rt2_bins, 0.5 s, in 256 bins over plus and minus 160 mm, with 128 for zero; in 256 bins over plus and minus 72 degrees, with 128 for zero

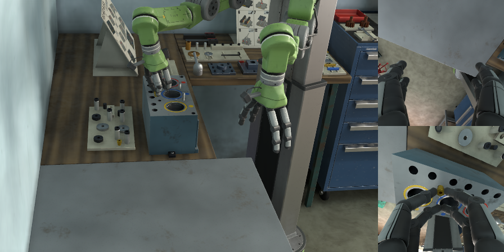R 446 -21 193, -24 1 -97, -4 -100 0, 11, tips 18 -14 146, 18 13 146, -18 6 144, -18 -7 144. L 417 480 291, 0 0 -100, 0 -100 0, 126, tips 18 74 147, 18 -74 147, -18 -74 147, -18 74 147. Base. Camera 1255 1391 1017, -47 -72 -51, -85 52 6

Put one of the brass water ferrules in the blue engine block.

0 121 130 121 128 128 126 255 128 128 128 128 128 128 128 128 128 128 128 128 128 128 128 128 128 128 0 128 128 128 128 128 128 128 128 128 128 128 128 128 128 128
